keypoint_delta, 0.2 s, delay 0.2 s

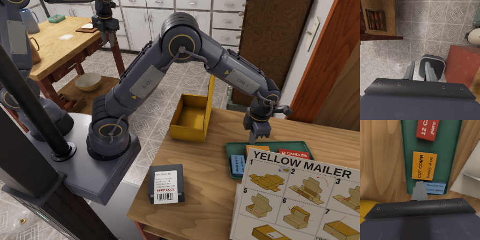R 242 617 509, 1 100 1, 8 1 -100, 0. L -371 423 990, -18 98 11, 93 21 -30, 28. Base. Camera 710, -4 70 71, 100 5 0

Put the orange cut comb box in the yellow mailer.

R535491489507499543490499454 L500500500
